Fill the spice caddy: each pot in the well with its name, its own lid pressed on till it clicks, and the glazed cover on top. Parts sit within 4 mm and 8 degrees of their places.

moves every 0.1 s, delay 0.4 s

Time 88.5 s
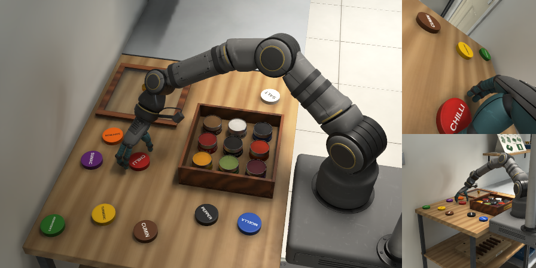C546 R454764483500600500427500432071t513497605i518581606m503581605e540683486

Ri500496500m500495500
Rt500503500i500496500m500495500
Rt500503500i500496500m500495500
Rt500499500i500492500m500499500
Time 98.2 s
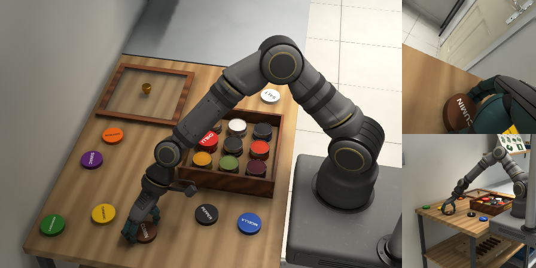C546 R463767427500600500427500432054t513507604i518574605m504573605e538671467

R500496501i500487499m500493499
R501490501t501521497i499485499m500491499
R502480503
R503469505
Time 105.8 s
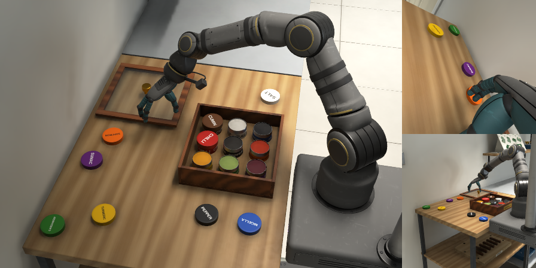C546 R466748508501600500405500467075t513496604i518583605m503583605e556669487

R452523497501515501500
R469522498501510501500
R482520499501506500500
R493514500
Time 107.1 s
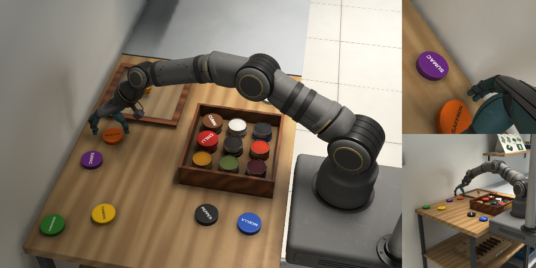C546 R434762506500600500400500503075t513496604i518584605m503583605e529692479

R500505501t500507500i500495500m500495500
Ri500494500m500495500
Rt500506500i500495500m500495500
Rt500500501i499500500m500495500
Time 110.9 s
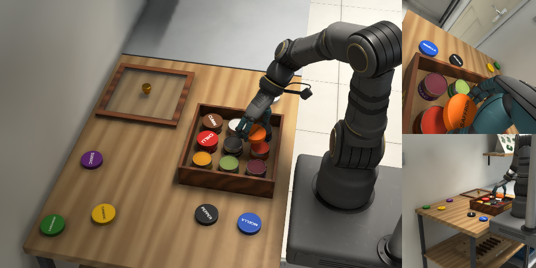C546 R531743486499600501420500441050t512509605i517572605m503572605e578650447

hold
R497507499503499495500
R496514498506500492500
R495517498507500491500
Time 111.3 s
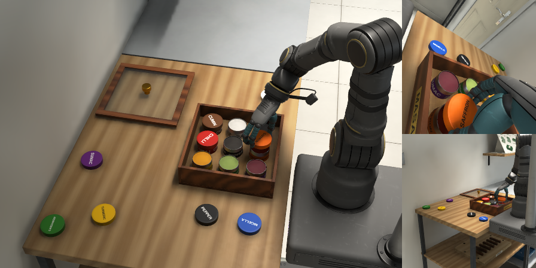C546 R535747485499600500421500438050t512509605i517572605m503572605e578650450

R497514498506500493500
R499509500
R501505501
R502502503500500500500
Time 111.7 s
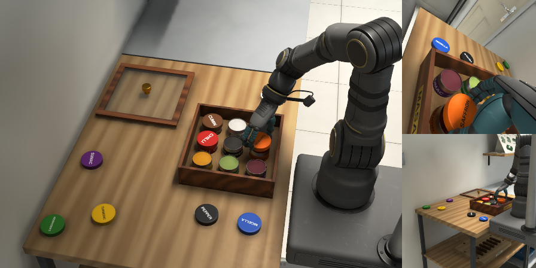C546 R535750484505600504422506438050t512509605i517572605m503572605e578650450

R503501503498500502500
R503503503495500506500
R502505503493500509500
R501504502494500508500
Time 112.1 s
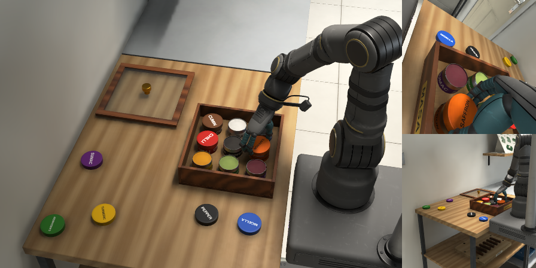C546 R535753484509599508422512438050t512509605i517572605m503572605e578650451

R500503501496500505500
hold
hold
hold
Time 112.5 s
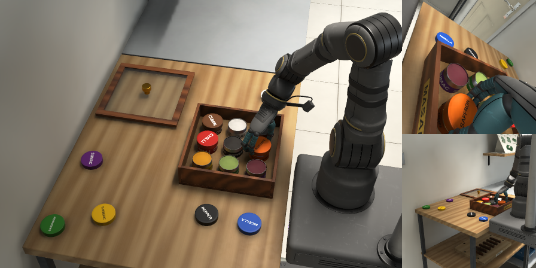C546 R535754485504600504422506438050t512509605i517573605m503572605e578650454

R499501501t502526495i499481498m501491499
R499503501t503538488i499472495m501486497
R499506500t504542486i499470494m501485497
R500507500t504543485i500469493m501484497
R500509500
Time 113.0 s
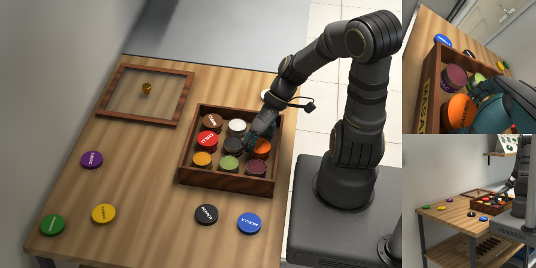C546 R535755485500600500422500438050t512509605i517572605m503572605e579650457

R500511500
R500511500
hold
hold
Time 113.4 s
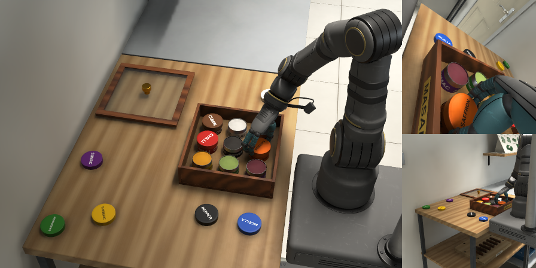C546 R535755485500600500422500438049t513510605i517572605m503571605e579650459

hold
R499505500t503534491i499477496m500488498
R500502500t501512499i500492500m500496500
R500501500t500499500i500501500m500501500
R500500500t500499500i500501500
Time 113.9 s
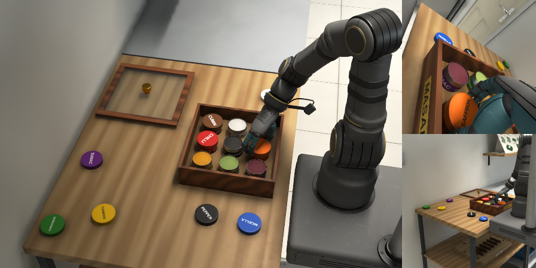C546 R535756485499600500421499438049t512510604i518572605m504571605e579650460

R500497500t500499500i500502500m500502500
R500492500t500499500i500502500m500502500
R499482500t500495499i500505500m500506500
R496472499t500487499i500510500m500510500
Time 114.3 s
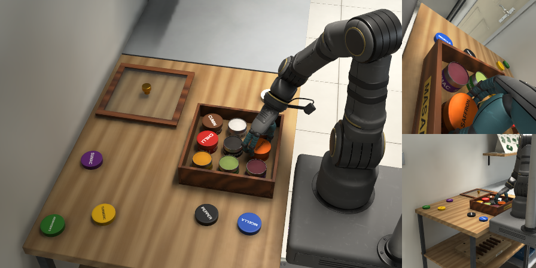C546 R535756485500600500422500438053t512508604i519573605m504572605e579650459

R483467493t501487499i499509500m500511500
R467468485t501492500i499506500m500507500
R452477477i499501500m500501500
R442488473t500501501i500498500
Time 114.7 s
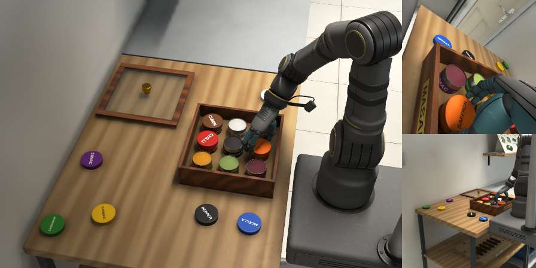C546 R535753485500600500422500438060t512505604i519577605m504576605e579650456

R438497471
R437501471
R436503471
R436503470
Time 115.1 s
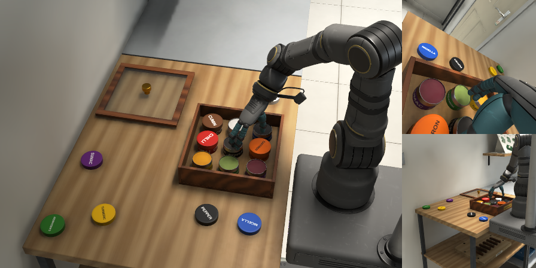C546 R525743480501600501422501438078t513494604i518585605m504584605e578650447

R435503470e482510547
R435503470
R435503471
R435504471
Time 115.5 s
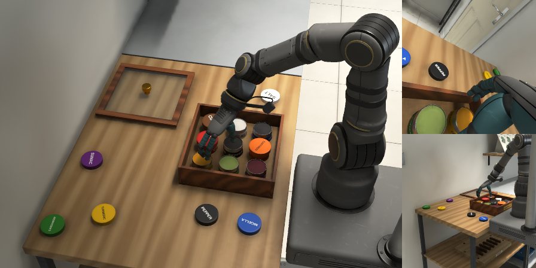C546 R506744471501600501422501438075t513495605i518583605m504583605e576650453

R435504471
R435505471
R436505471
R436505471
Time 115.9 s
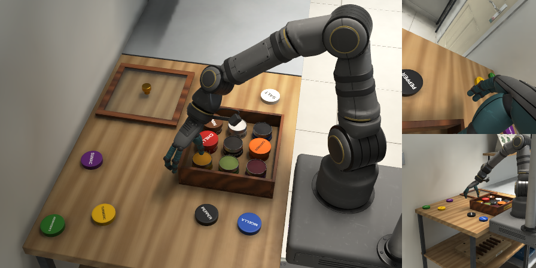C546 R486744462501600500422501438075t513495605i518583605m504583605e569653467

R436505471
R437508471
R440516472
R445526475
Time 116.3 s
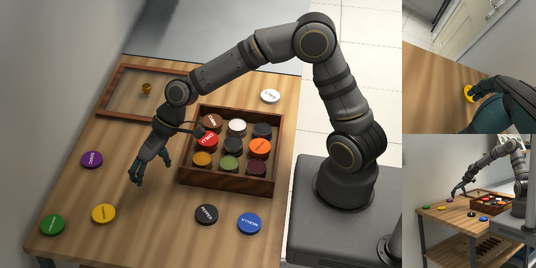C546 R465745453501600500422500438075t513495605i518583605m504583605e555660472

R458535482
R473539489
R486535495
R494527499
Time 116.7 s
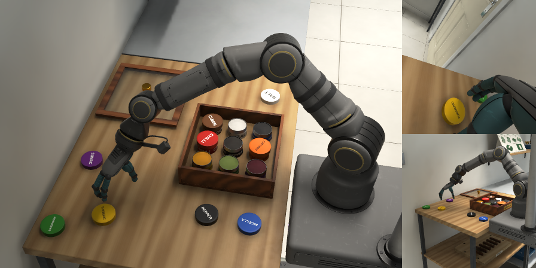C546 R448747444501600500422500438075t513495605i518583605m504583605e538671468

R498516500
R500508501
hold
hold
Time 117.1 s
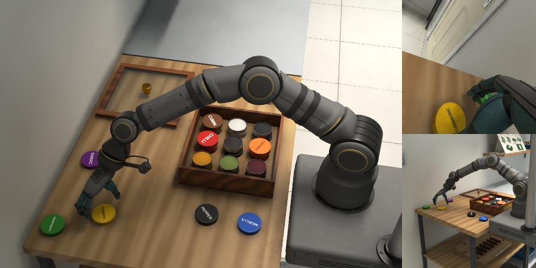C546 R436759439501600500422501438075t513495605i518583605m504583605e528683465

hold
R500507501t500502500i500497500m500497500
R500514502t500505500i500495500m500495500
R500515502i500495500m500495500
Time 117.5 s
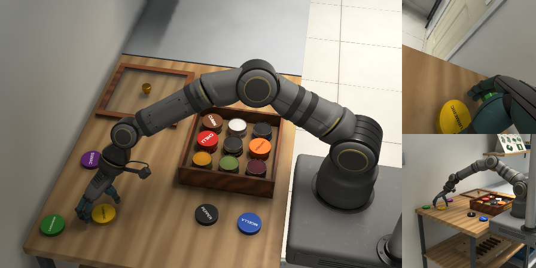C546 R436762439500600500422500438075t513495605i518583605m504583605e527685465

R500511502t500504500i500495500m500495500
Rt500504500i500495500m500495500
Rt500504500i500495500m500495500
Rt500504500i500495500m500495500
Rt500504500i500495500m500495500
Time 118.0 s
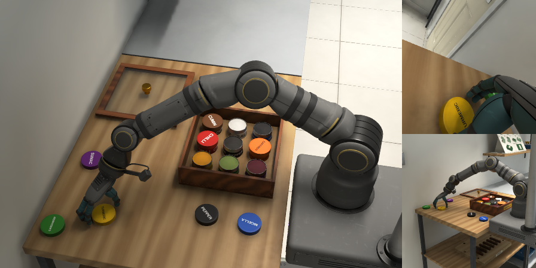C546 R436765439500600500422500438067t513499605i518578605m504579605e526686466

Rt500504500i500495500m500495500
Rt500499500i500499500m500495500
Rm500495500
Rt500504500i500498500m500499500
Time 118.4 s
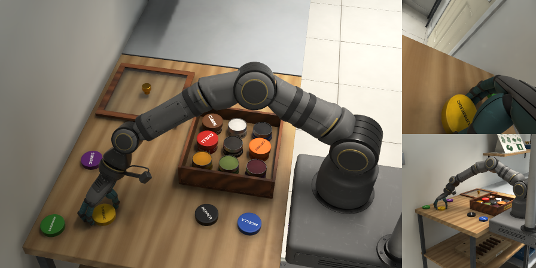C546 R436767440500600500422500438057t513503605i518573605m504574605e526687466

R501499500t500514500i500492500m500499500
Rt501522498i500488499m500496499
Rt501522498i499486499m500494499
Rt501522497i499485498m500492498
hold
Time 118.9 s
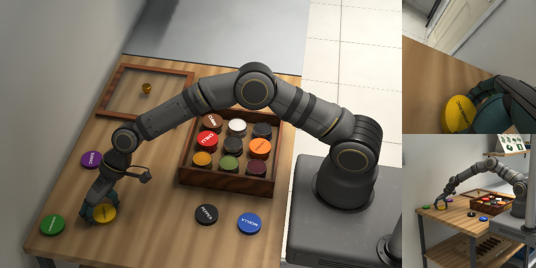C546 R436767440500600500422500438053t513504605i518570605m504569605e526687466

hold
hold
hold
R501496501
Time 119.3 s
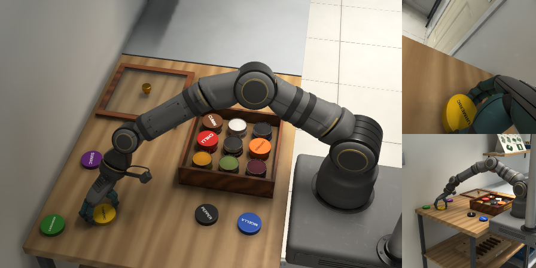C546 R436766440500600500422500438050t513507605i518570605m503569605e526687466

R501490501
R506482503
R513475508
R525471515
R537470522
R546472527
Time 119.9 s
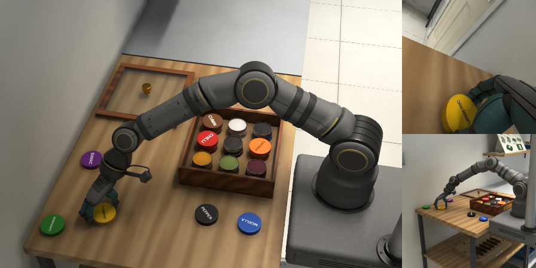C546 R436766440500600500422500438050t512506604i518570605m503569605e526686466

R552476530
R554479532
R556481533
R556481533
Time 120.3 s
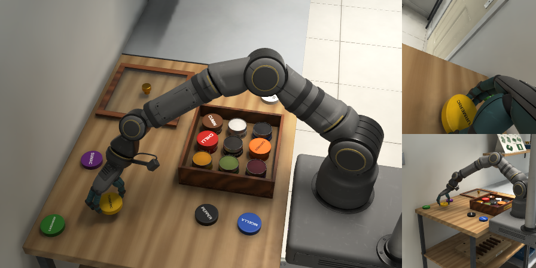C546 R442757443500600500422500438050t512506604i518570605m503569605e532678469

R556481533
R556481532
R556482533
R556484533
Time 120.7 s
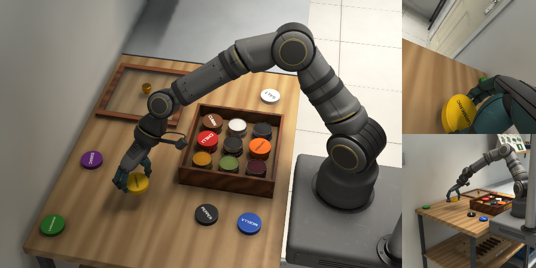C546 R459750453499600500421500438050t512506604i518570605m503569605e547666474

R556487533
R551495530
R541508524
R528516516
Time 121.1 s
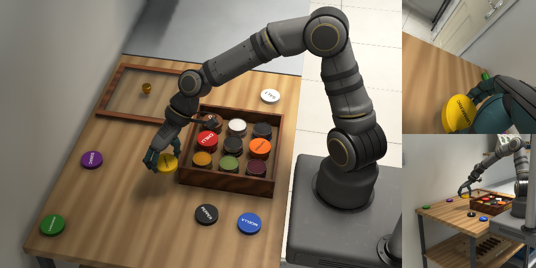C546 R477744463499600501421500438050t512506604i518570605m503569605e563658474

R515519509
R507516505
hold
hold
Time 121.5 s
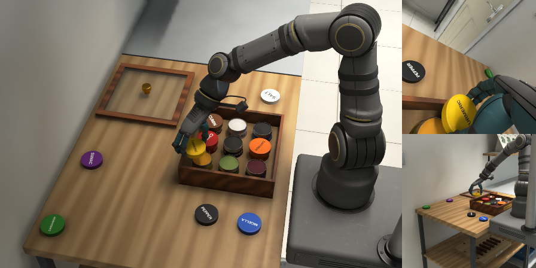C546 R493742472500600501422500438050t512506604i518570605m503569605e573653467

Rt502521498m500493499
hold
hold
hold
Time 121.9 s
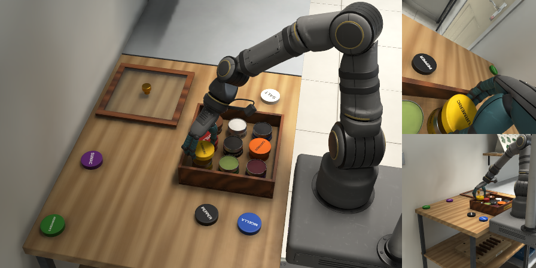C546 R497747475500600500422500438050t512506604i518570605m503569605e574654470

hold
R499500500
hold
R499500501
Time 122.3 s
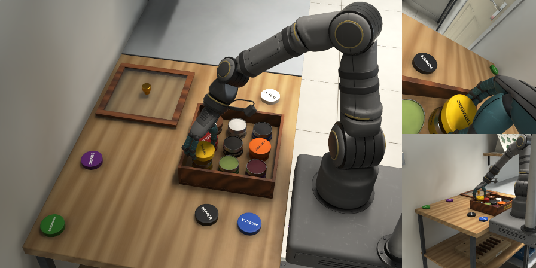C546 R497748475500600500422500438050t513506605i518570605m503568605e574654470

R499500501
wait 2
R496507499503500496500
R494513498506500492500
R493516497507500491500
R495513498506500493500
R498508500
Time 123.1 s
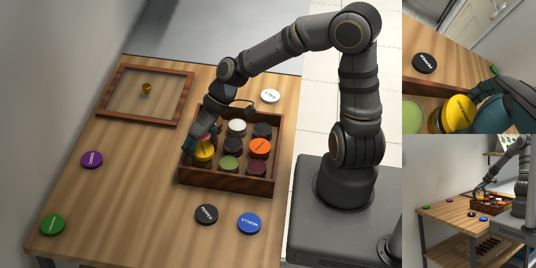C546 R497748475500600500422500438050t513506605i518570605m503568605e574654470

R501505501
R502503503499500500500
R503503503498500502500
R503503503495500506500
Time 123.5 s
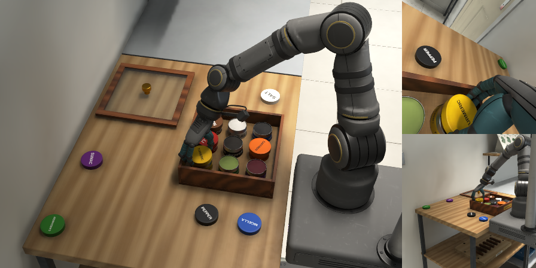C546 R496752474509599507422511438050t513506605i518569605m503568605e570655472

R502505502493500509500
R501504502493500508500
hold
hold
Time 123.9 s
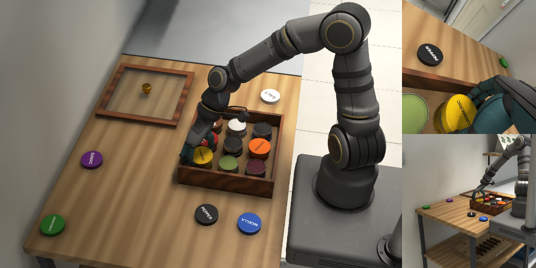C546 R496753475508599506422510438050t513506605i518569605m503568605e570655473

hold
hold
R500501500t501527496i499482497m501492499
R500503500t502540489i499474494m501487497
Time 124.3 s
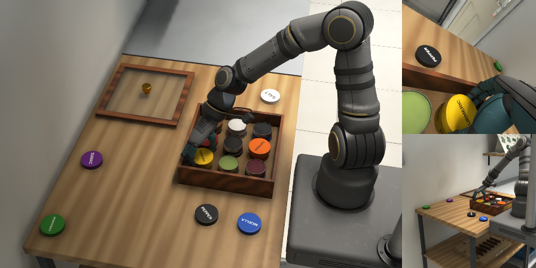C546 R497754475500600500422500438050t513506605i518569605m503568605e572657477

R500506500t503543487i499471493m501486497
R499507500t504544486i500470492m500484496
R499508500
R499510500
R500510500
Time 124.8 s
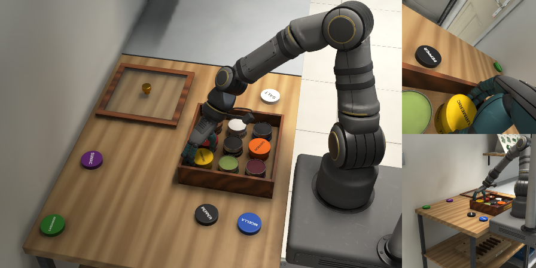C546 R497755475500600500422500438050t512507605i517569605m503568605e572657478

hold
hold
hold
R500504500t502524497i499485498m500492499
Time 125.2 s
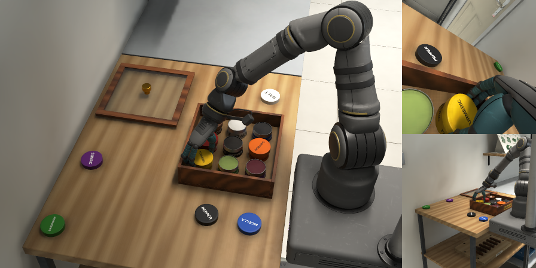C546 R496756475500600500422500438049t512507604i519569605m503568605e572658479

R500501500t500500501i500500501m500499500
R500500500t500499500i500501500m500501500
R500499500t500499500i500502500m500502500
R500496501t500499500i500502500m500502500
R500491500t500498500i500502500m500503500
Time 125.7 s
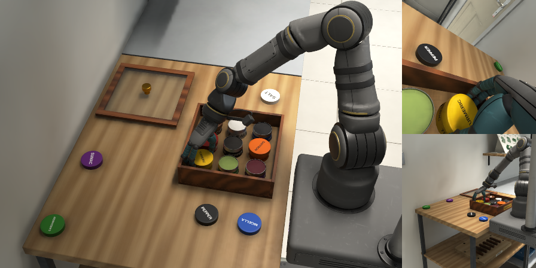C546 R497756475500600500422500438049t512506604i519569605m503567605e572658479

R499481500t501494499i500508500m500509500
R497471499500501500500t501491499i499512500m500513500
R485465494499506499500t501492500
R471466487497513498500t500496500i499505499
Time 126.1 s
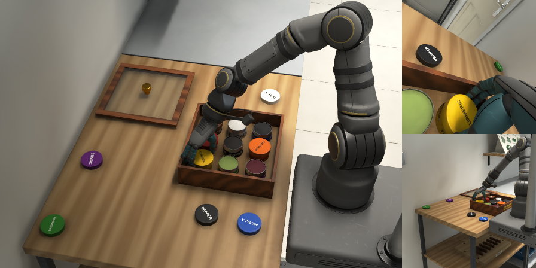C546 R497755475500600500422500438055t512503604i519572605m503570605e572658478

R458477481495518498500i500501500
R451490477494522498500
R448501476493523498500
R447507475493523498500i500499500
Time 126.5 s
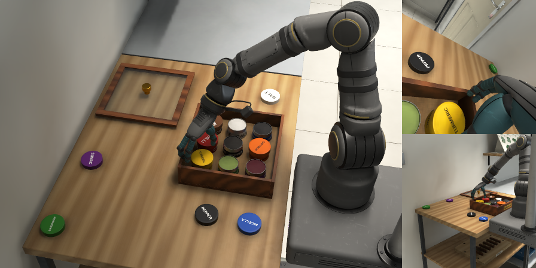C546 R495747474501600499420500440076t513495604i518583605m503582605e573655472

R446510475493523499500t500501501
R446511476493524500500
R446512475493524500500
R446512475493524501500
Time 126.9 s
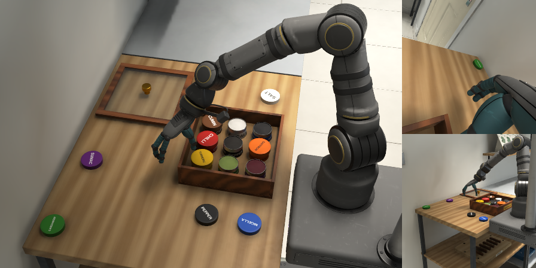C546 R480743467503600493408499460076t512495604i518584605m503583605e568655471

R447512475493524501500
R447512475493524501500
R447511476493524502500
R447511476493524502500
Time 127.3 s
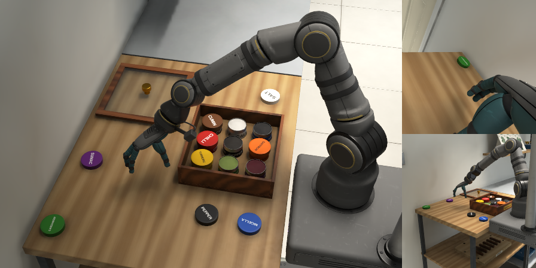C546 R463746459501599484401499485075t512496605i518583605m503583605e556659470

R448511476494524503500
R448512476494524503500
R448512475495524504500
R448511475495524505500
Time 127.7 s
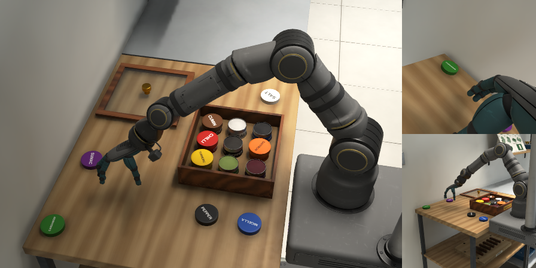C546 R446750451495597476401498511074t512496605i518583605m503583605e543665462

R448511475495524505500
R448511475495524505500
R453511477496521505500
R461513479497517505500
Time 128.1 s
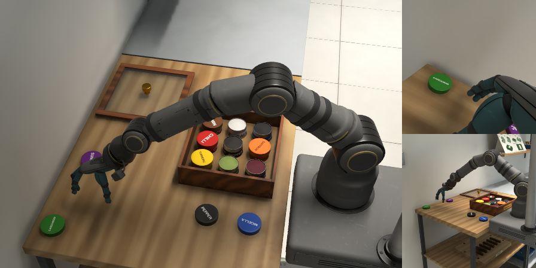C546 R429754443486595472407497537074t512496605i518583605m503583605e532674447

R474514484498512504500
R485515490
R493511495499504502500
hold
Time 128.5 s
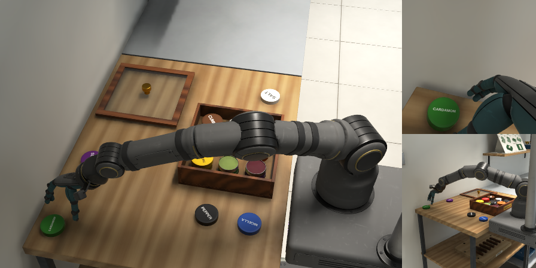C546 R412757436475592472420496559074t512496605i518583605m503583605e523692433

hold
R500500501500500500500
hold
hold
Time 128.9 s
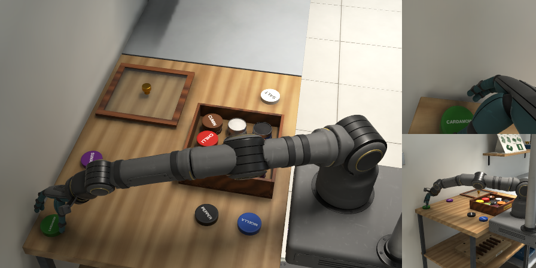C546 R407761432470591473425495566074t512496605i518583605m503583605e520706432

hold
R501508502t500503499i500495500m501494500
R502514502
R502516502t500503500i500495500
R501511501t500504500i500495500m500495501
Rt500505500i500495500m500495500
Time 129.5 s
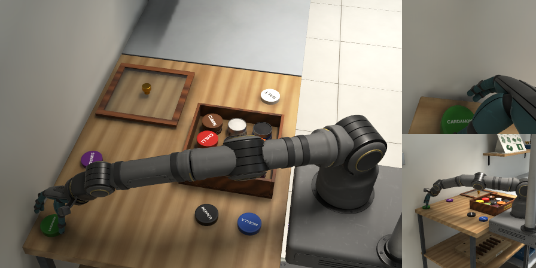C546 R407762432469591473425495566074t512496605i518583605m503583605e520707432

Ri500495500m500495500
Rt500504500i500495500m500495500
Rt500505500i500495500m500495500
Rt500505500i500495500m500495500
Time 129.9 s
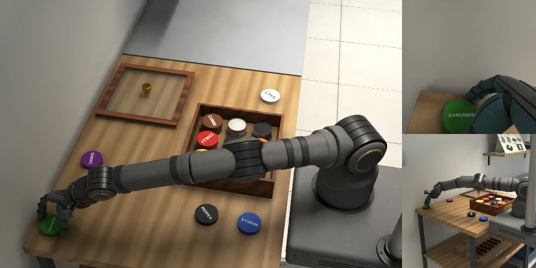C546 R407766432469591473425495566065t512500605i518577605m504577605e519709432

Rt500499500i500501500m500495500
Rt500501500i500499500m499500500
R501500501t500510500i500494500m500498500
Rt501519499i499489499m500496499
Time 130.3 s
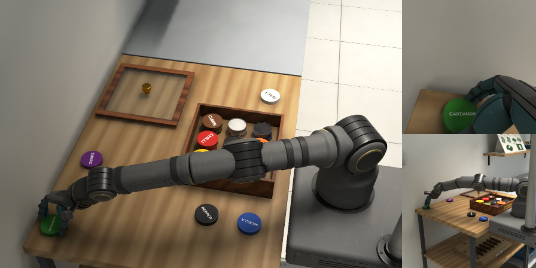C546 R407766432469591473425495566054t513504604i518571605m504571605e519709432

Rt501523498i499486499m500494499
R501500501m500493499
Rt501522497i500485498m500492499
hold
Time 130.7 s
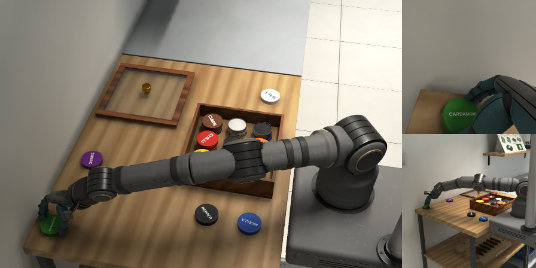C546 R407766432469591473425494566053t512505604i518570605m504570605e519709432

hold
hold
hold
hold
R502497502
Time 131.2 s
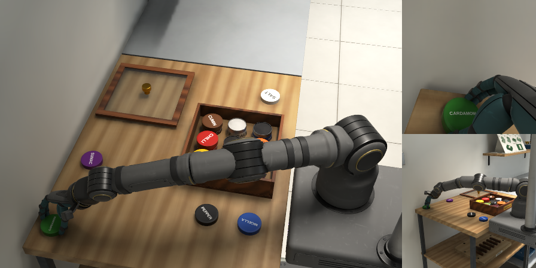C546 R407766432469591473425495566051t512506604i518570605m504570605e519709432

R505493503500498500500
R513489507500495500500
R525486512500490500500
R540485517499486500500
R554485521499481499500
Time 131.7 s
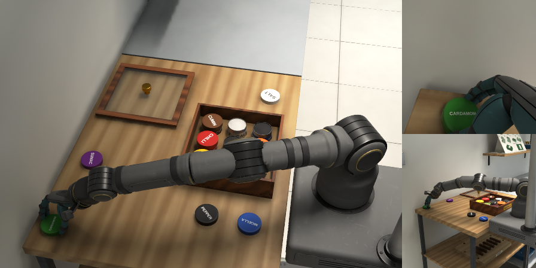C546 R407766433469591473425495566051t512506604i518570605m504569605e520709432

R562484522500477499500
R566482521500475499500
R566479521500474500500
R566478522500474501500
